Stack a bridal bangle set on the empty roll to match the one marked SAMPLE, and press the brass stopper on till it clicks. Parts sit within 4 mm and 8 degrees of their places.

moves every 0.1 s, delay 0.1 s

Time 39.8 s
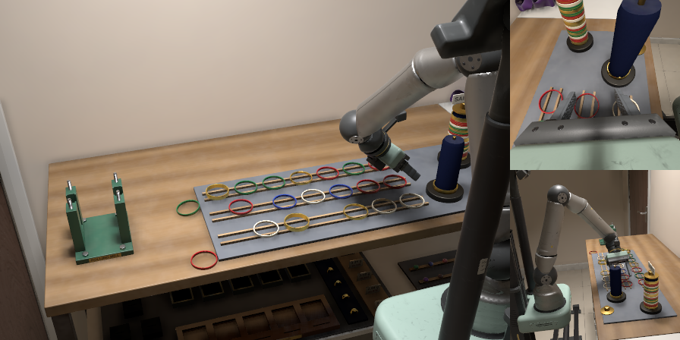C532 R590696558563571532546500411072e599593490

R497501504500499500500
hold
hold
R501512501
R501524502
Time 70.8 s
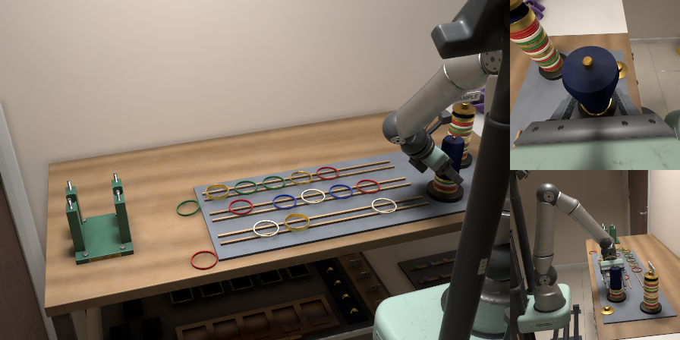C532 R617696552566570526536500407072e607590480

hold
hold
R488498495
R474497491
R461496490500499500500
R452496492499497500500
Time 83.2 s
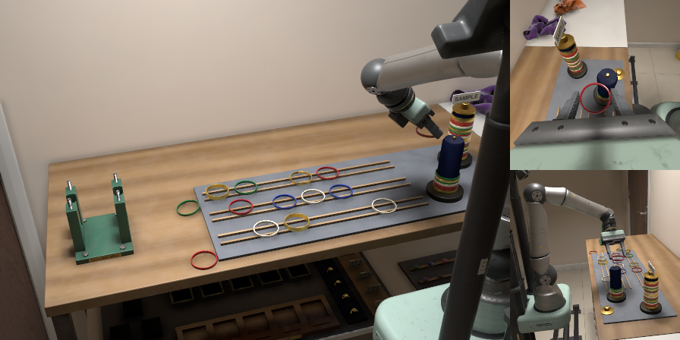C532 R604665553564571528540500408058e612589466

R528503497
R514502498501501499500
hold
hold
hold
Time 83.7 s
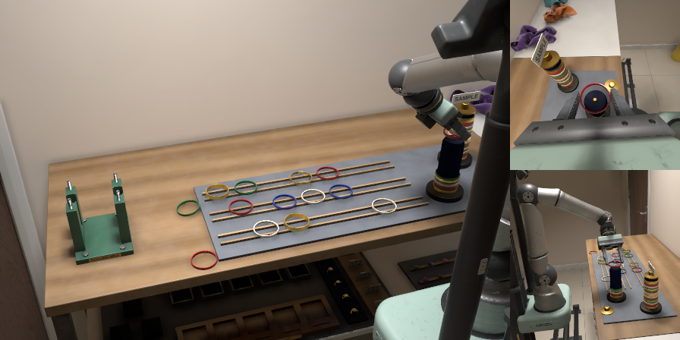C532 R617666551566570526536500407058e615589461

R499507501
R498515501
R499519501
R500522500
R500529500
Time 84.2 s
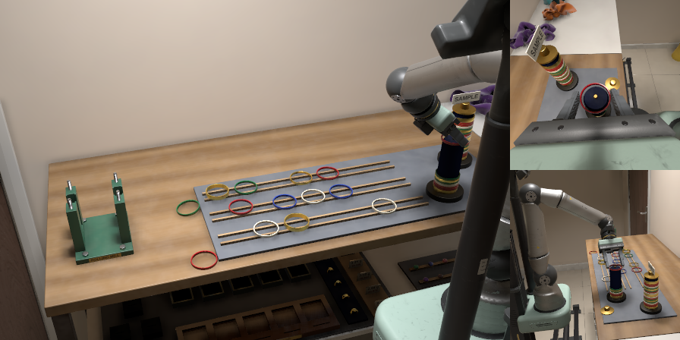C532 R617671551566570526536500407058e614589464

R499535500
R500536500
R500534500
R500524500
R499514500499500501514
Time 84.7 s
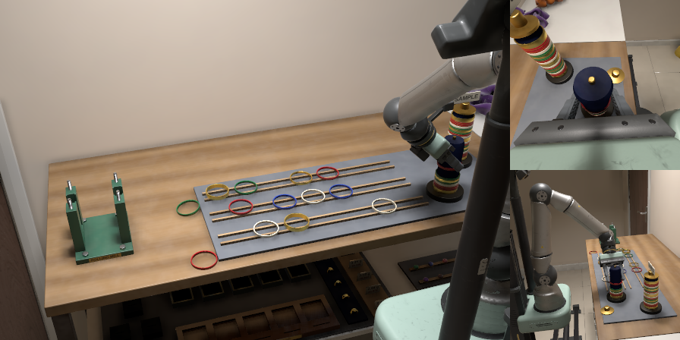C532 R617689552566570526536500407058e609589475

R500506499500500501500
R500502500
hold
hold
hold
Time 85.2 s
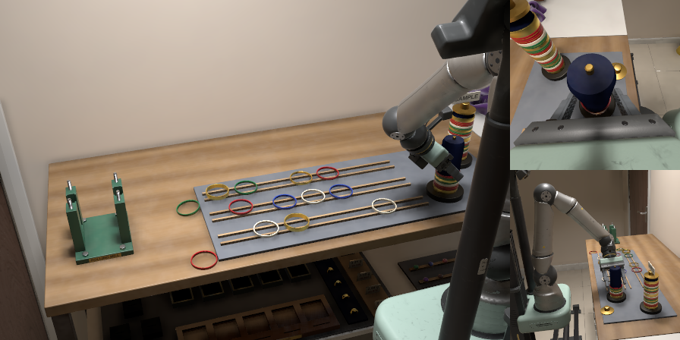C532 R617693551566571526536500407072e608590477

R489498496
R477498491
R466498486500499500500
R458500483500497500500
R454503481500493500500
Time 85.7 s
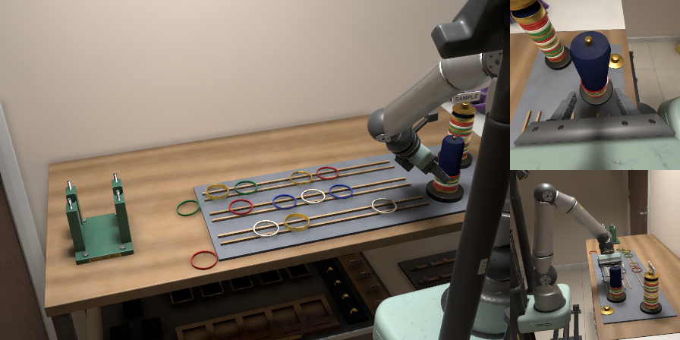C532 R605692547565571527538501407072e607590477

R454506481499490500500
R455507482499489500500
R457508483500490500500
R465507486500492500500
R476505490500494500500
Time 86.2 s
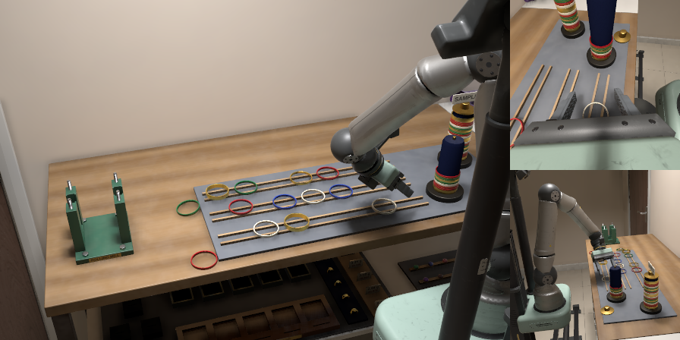C532 R580696537560570538554500416072e601591479

R488502495
R497501498499499501500
hold
R501500501500500500500
hold
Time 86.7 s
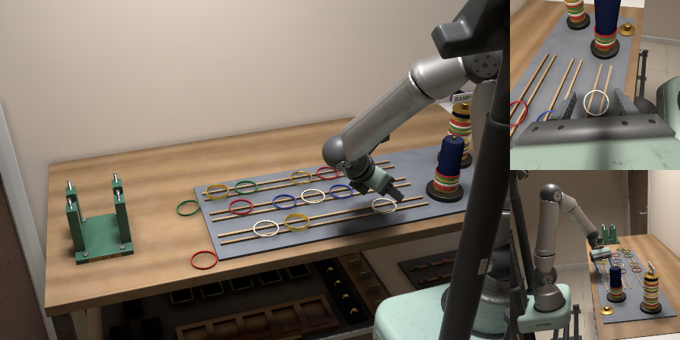C532 R576697535558571540557500418072e598591480

R500502500
R500512500
R500522500
R500523500
R500517500
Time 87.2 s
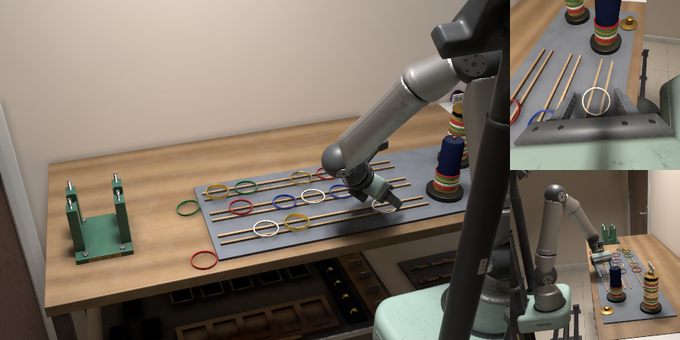C532 R576703535558571540557500418072e595593484

R499509500
hold
hold
R500500500500500500482
hold
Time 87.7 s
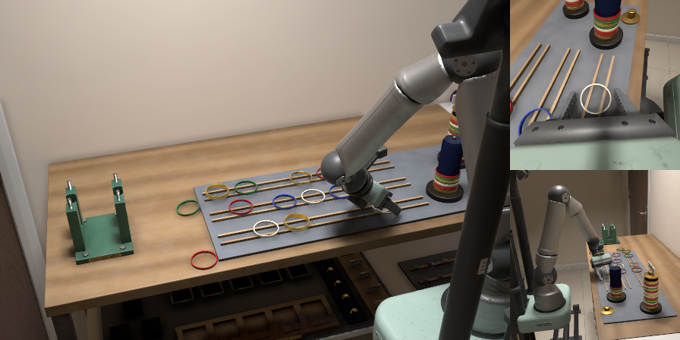C532 R576706535558571540557500418072e593594487

hold
hold
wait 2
R501488500
R503474501
R509463503500502500500
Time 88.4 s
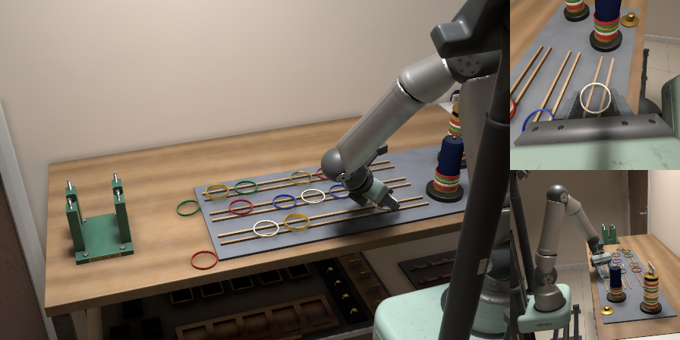C532 R576703535558571540557500418058e594593485

R516457507500504500500
R523456509500505500500
R527457510500506500500
R528458511500506499500
R529459512500506499500
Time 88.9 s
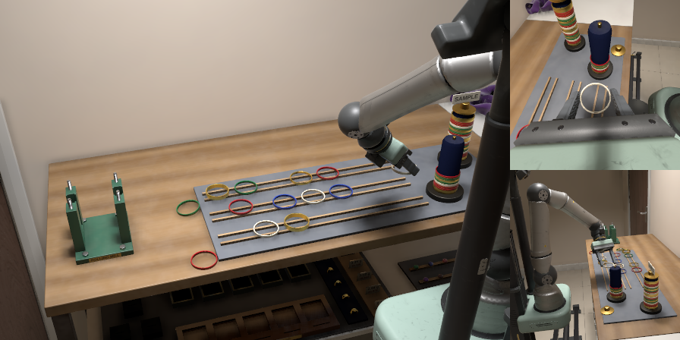C532 R587679539561571535550500414058e608589469

R533465514501507499500
R538473516501507499500
R543484517500506500500
R544495517500505500500
R536502514500504499500
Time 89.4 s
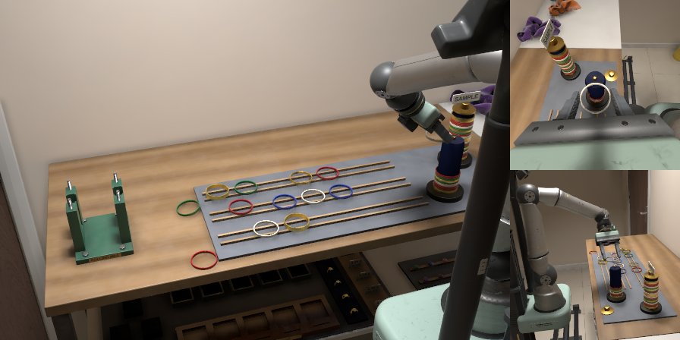C532 R608665548564571527539500408058e614589461

R524504510
R512502505501501500500
hold
hold
hold
R499510500
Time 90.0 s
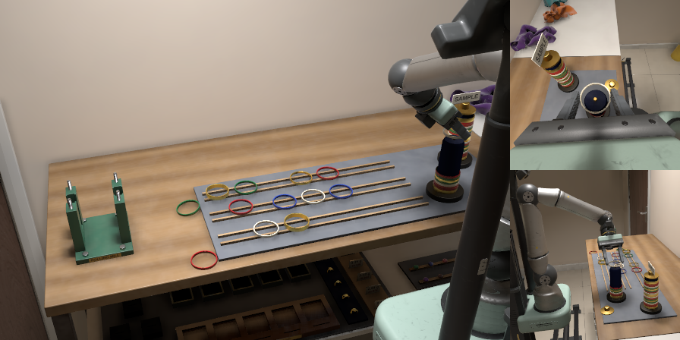C532 R617666551566571526536500407058e615589461

R498519500
R498525501
R500531500
R500539500
R499542500
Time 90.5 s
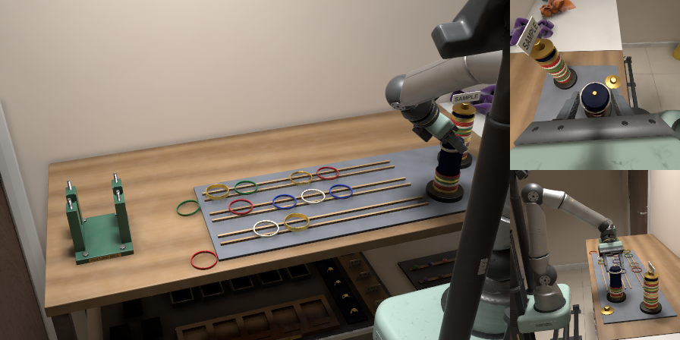C532 R617677551566571526536500407058e613589467

R499533500
R499520500500500500514
R499509500
R500503500
hold
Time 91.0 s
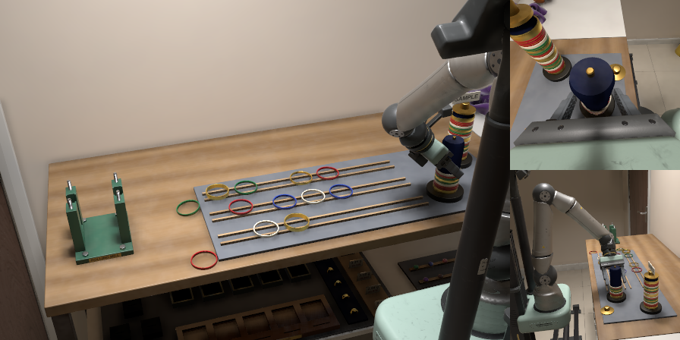C532 R617692551566571526536500407072e609590476

hold
R500500500
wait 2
R489499496
R477498491
R465497487500498500500
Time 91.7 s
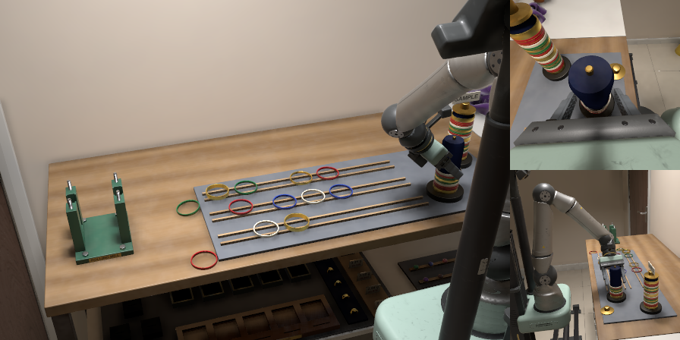C532 R615691551566571526536500407072e608590476

R458498485500497500500
R454500484500496500500
R452502484499494500500
R452504484499493500500
R453504485500492500500
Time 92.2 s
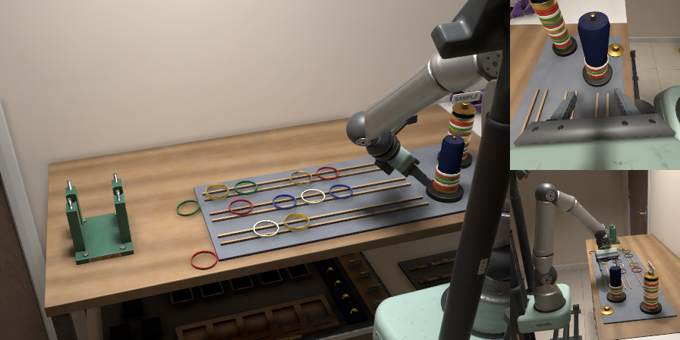C532 R592691542564571530543500410072e604590477

R453504485500492500500
R452504484500492501500
R452505485500492501500
R452504485500492500500
R452504485499492500500
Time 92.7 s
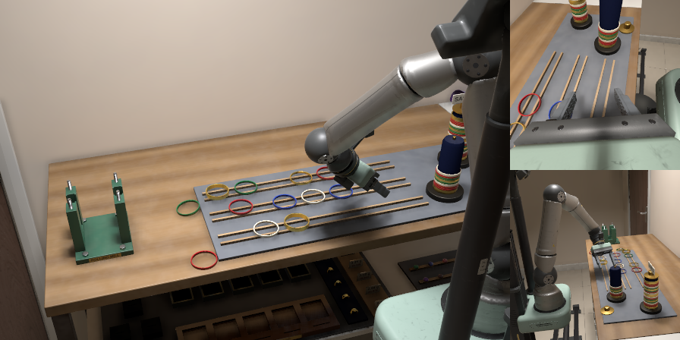C532 R565693534558571540556501417072e594593483

R452504485499492500500
R453504485500492500500
R452504485500491500500
R453504484500492500500
R455504485500493501500
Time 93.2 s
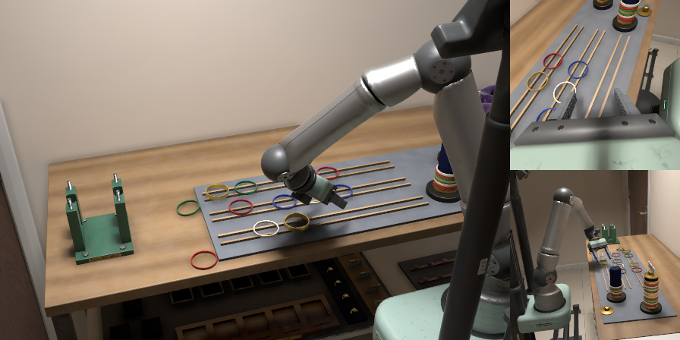C532 R538695525552571548568500427072e579599488

R464503489500494501500
R476502492500495500500
R488502496
hold
hold
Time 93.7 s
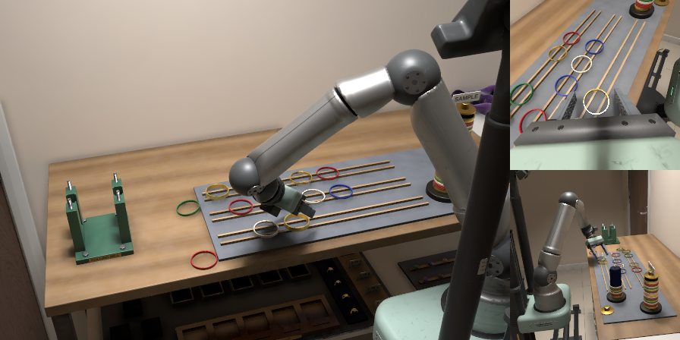C532 R521697519547571553575500434072e568604490

hold
hold
R501512501
R502523501
R501524500
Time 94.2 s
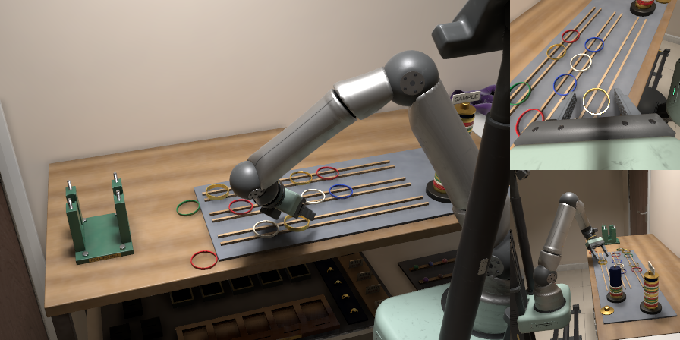C532 R521700520547571553575500434072e568605490

R500517500
R500509500
hold
hold
R500500500500500500482
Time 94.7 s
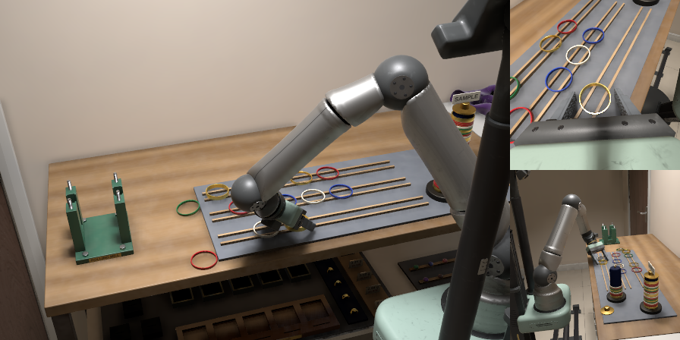C532 R522706520547571553575500434072e564608492

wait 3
R500500500500500500494
hold
hold
R501488501
R505476502
R517469505500503500500
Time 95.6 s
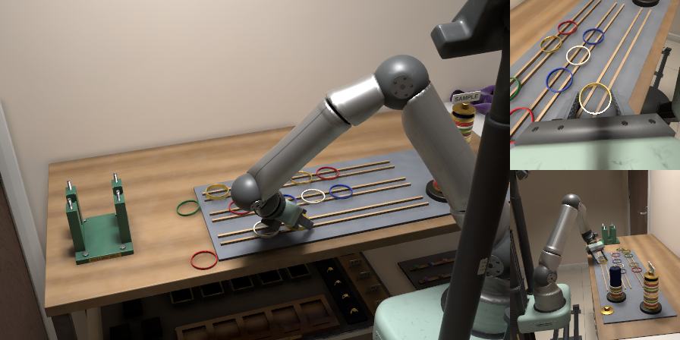C532 R522705520547571553575500434059e565607491

R529468510500505500500
R539472513500506500500
R544477514500507500500
R545479515500508499500
R545480515500508499500
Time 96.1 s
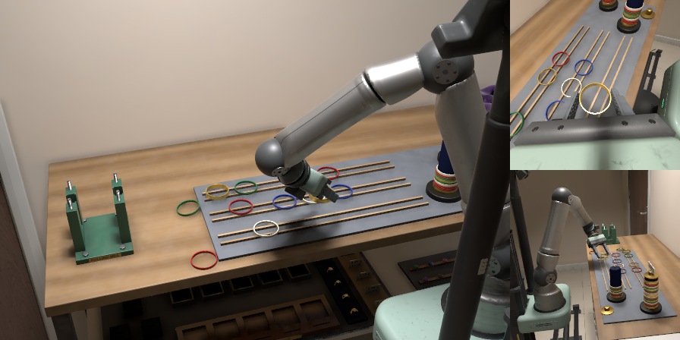C532 R539689525551571549569500428059e583596485

R546480515500508500500
R546479515500507500500
R545479515500507499500
R544480514501507499500
R545480515501507500500
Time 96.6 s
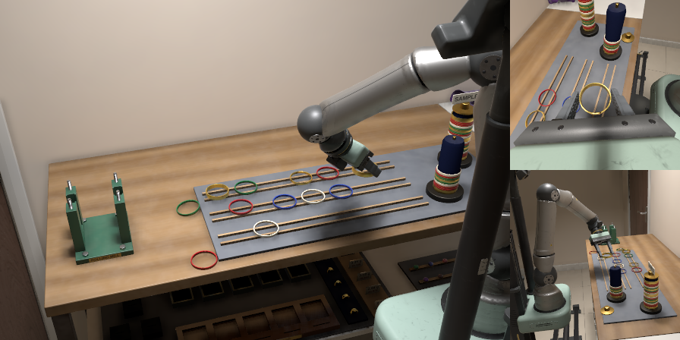C532 R564678534557571541558500419059e600590475

R545480515500508500500
R545480515500508500500
R545481515500507499500
R547485515500506499500
R547491516500506499500
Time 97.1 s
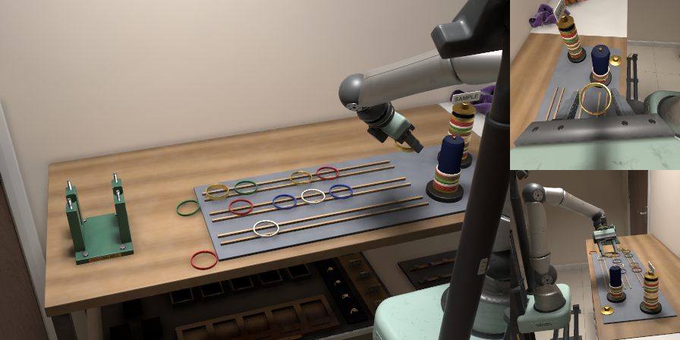C532 R589667542562571532546500411059e612589465

R548497516501506500500
R545502515501505500500
R536503512500503500500
R524504508500502500500
R512502504
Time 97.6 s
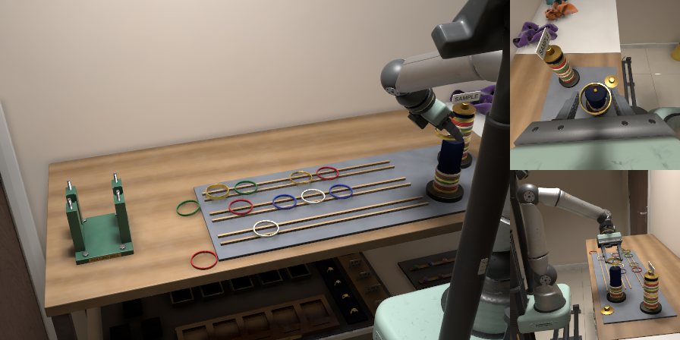C532 R614665550565571526537500407059e615589461

R503501501
R500500500
hold
R500501500
R500509501
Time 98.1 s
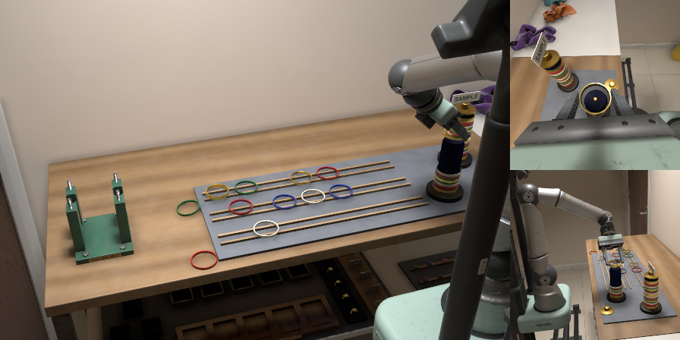C532 R617666551566571526536500407059e615589461

R500517501
R500524501
R500529500
R500535500
R500539500
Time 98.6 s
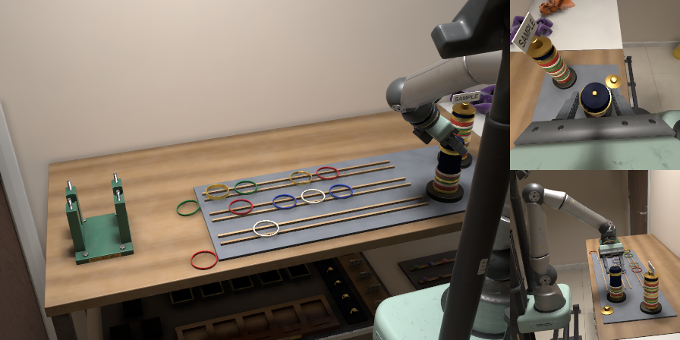C532 R617678552566571525536500407059e613589466

R500531500
R500519500500500500513
R500508499
hold
R500500500
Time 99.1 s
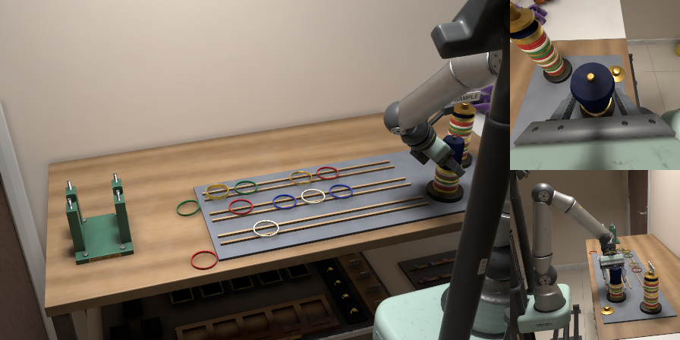C532 R618690552566571525536500407072e609589475

hold
hold
hold
R488499495
R474498490
R461497488500498500500
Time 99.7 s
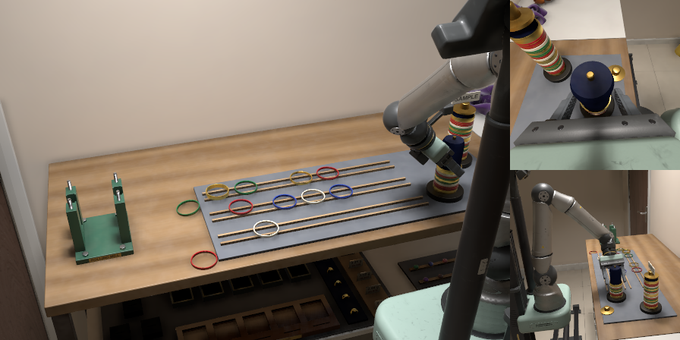C532 R616690551566571526536500407072e609589475

R452499489500497500500
R447502493500495500500
R447505498499493500500
R447506500500493500500
R446506500500492500500
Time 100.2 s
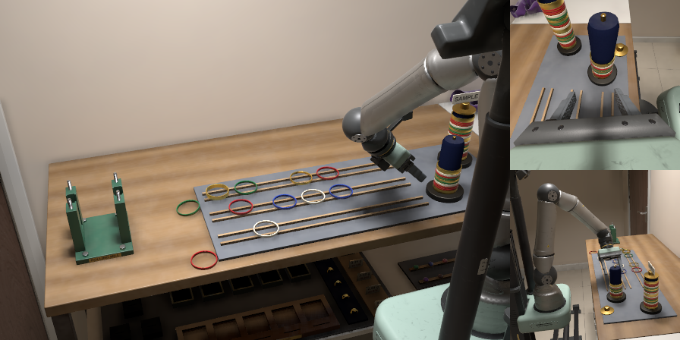C532 R589690546564571531543500410072e602591480

R446506500500492500500
R446507500500492500500
R446507501500492500500
R446506501500492501500
R447506500500491501500
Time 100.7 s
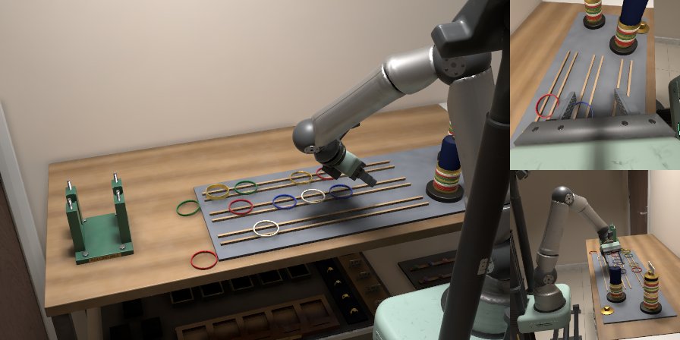C532 R559694546559570540556500417072e588596491

R449506500500492500500
R459505500500494500500
R471504500500495500500
R486501500
R496501500
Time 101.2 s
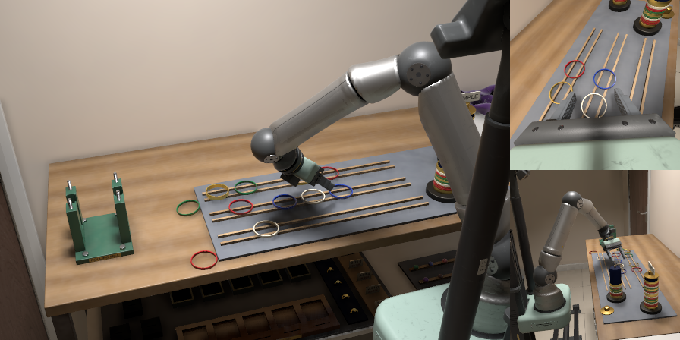C532 R535696546553571547567500425072e574604497

R500500501
hold
R501502500
R501512500
R500522500
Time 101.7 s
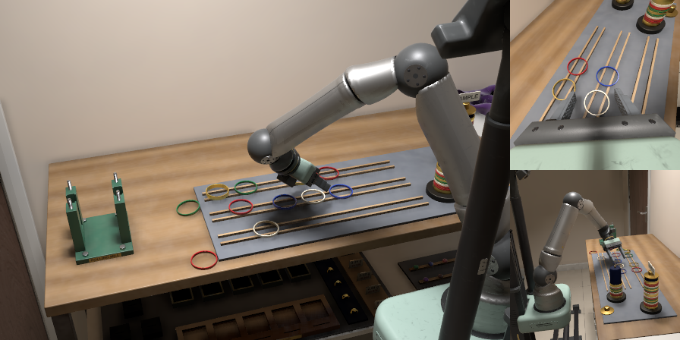C532 R534697546553571547567500426072e574604497

R500523500
R500517499
R500509500
hold
hold
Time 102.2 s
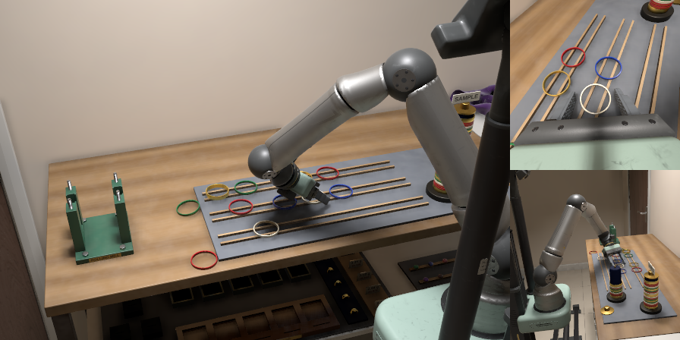C532 R533706546553571547567500426072e570607500

R500500500500500500482
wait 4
R500500500500500500494
hold
hold
R501489500
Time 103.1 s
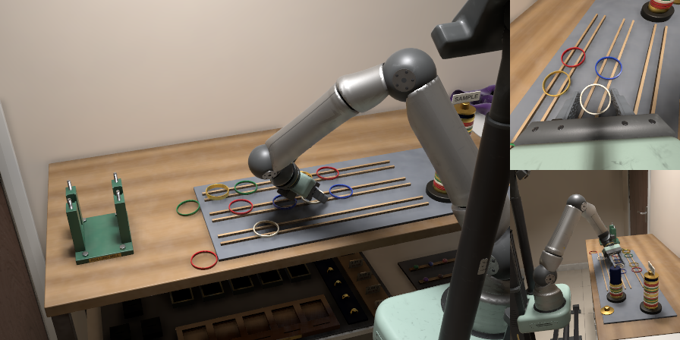C532 R534706547553571547567500426059e570607500

R504477500
R515469500500502501500
R527466502500504500500
R537468502500506500500
R543474502500506500500
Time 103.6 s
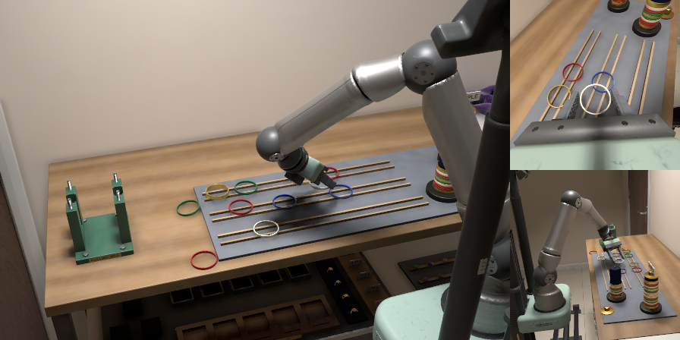C532 R540694547553571546565500424059e579601495

R544476503500506499500
R544477503500507499500
R544477503500507500500
R545476502500506500500
R544476502500506499500
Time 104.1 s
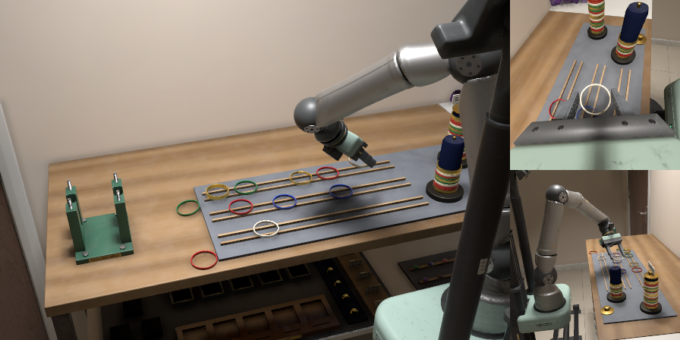C532 R564680548558571539555501417059e596592483

R544476503500507499500
R545477503500507500500
R545479502500506500500
R546483502500506499500
R548489503500506499500
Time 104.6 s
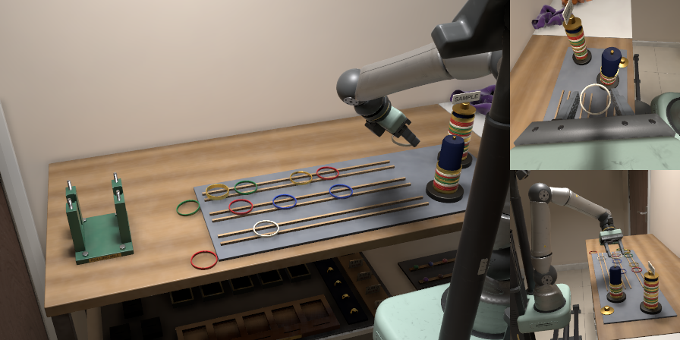C532 R589667550563571532545500411059e609589470

R548496504500505500500
R545501503500504500500
R536503502
R525503501500502500500
R512502501
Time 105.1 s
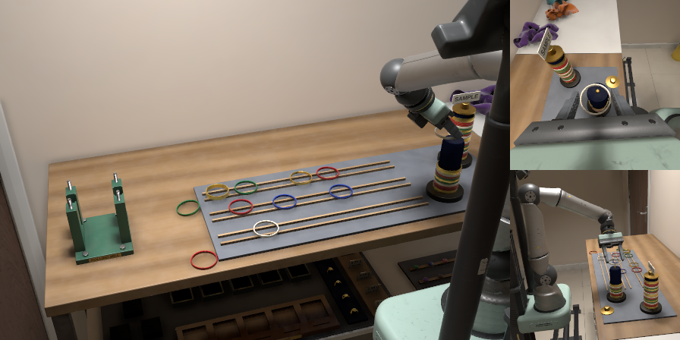C532 R614665551565571526537500407059e615589462

R503501500
R500500500
hold
R500501500
R500508500
R500516501
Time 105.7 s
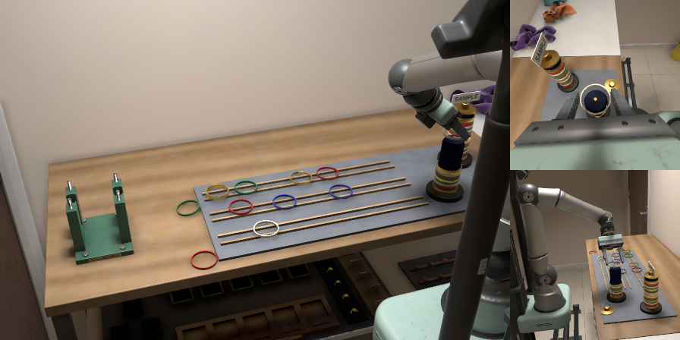C532 R617666551566571525536500407059e615589461

R500522501
R500526500
R500531500
R500534500
R500527500
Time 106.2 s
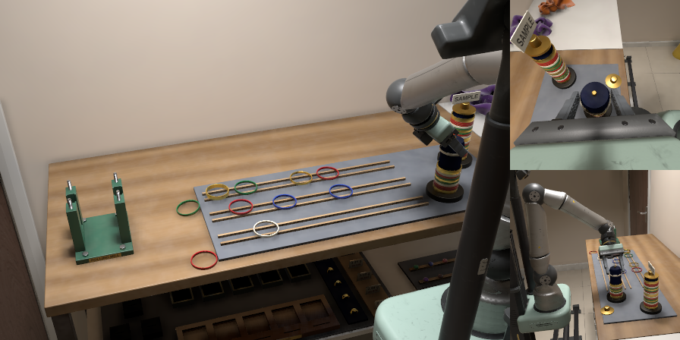C532 R618679551566571525536500407059e612589468

R500517500500500500513
R500508499
R499502500
hold
hold
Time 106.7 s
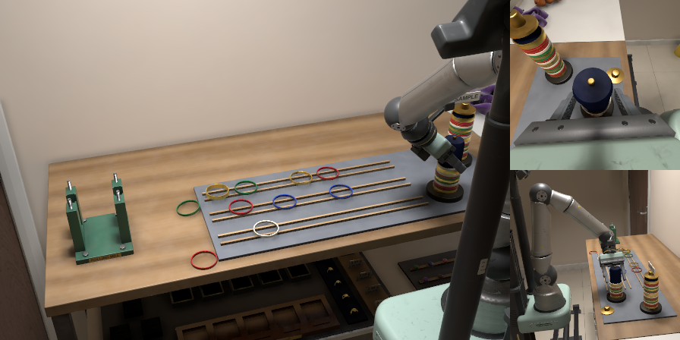C532 R617688551566571525536500407072e610589473

hold
R490499496
R477498492
R464498492500499500500
R456499495500498500500
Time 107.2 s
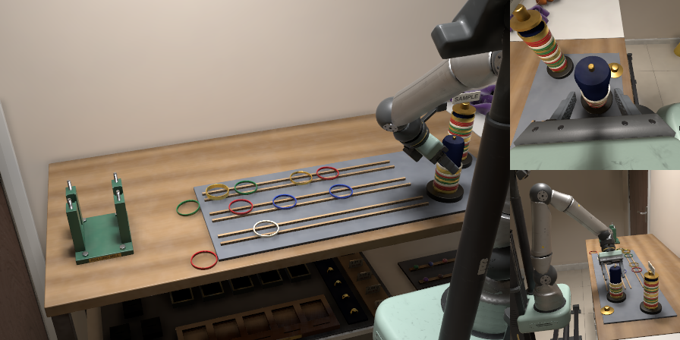C532 R610687549566571526536500407072e609589473

R453503504500496500500
R453507514500495500500
R453508520500494500500
R454508521500494500500
R455509521500494500500
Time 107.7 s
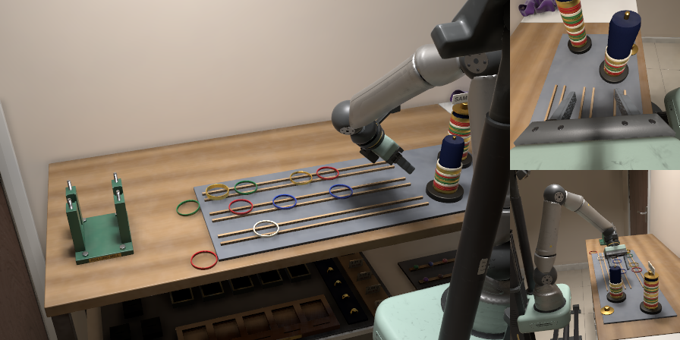C532 R584689555564571531544500410072e600592485

R455509521500493500500
R454508521500493501500
R454508521500494501500
R456509521500494500500
R458508520500494500500
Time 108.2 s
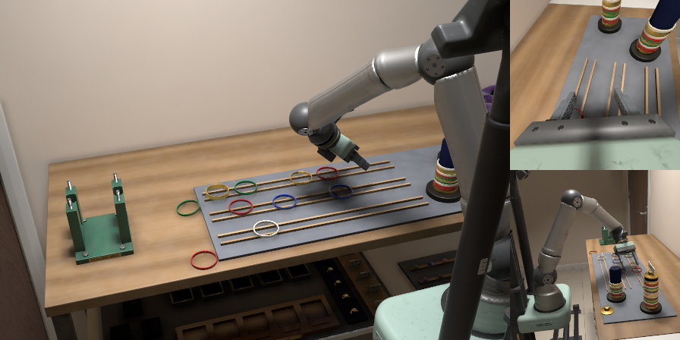C532 R559694567559571538554500416072e586600499

R466506515501495500500
R477505511501496500500
R489502506
hold
hold
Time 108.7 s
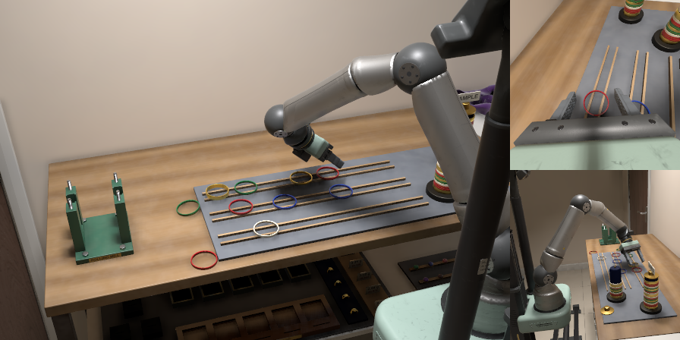C532 R546697573557570542559500420072e576607507

R500500499
R500502500
R500512500
R500522500e496508510
R500523500
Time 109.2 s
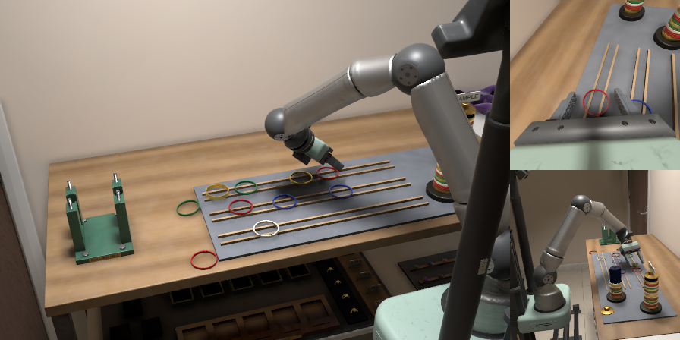C532 R546700573557570542560500420072e576608507

R501517501
R500509500
R500503500
hold
R500500500500500500482
